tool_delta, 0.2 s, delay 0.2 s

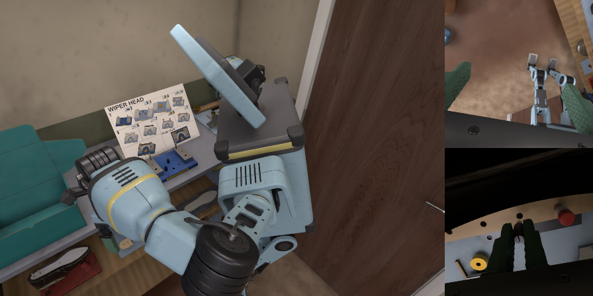R -7 832 1525, 0 100 1, 79 -1 62, 13. L -236 586 382, 0 100 0, 4 0 100, 110. Base. Camera 1770, 2 64 77, 100 -3 0

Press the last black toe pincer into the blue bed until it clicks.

R466460437500500500487 L500500500 B500500500
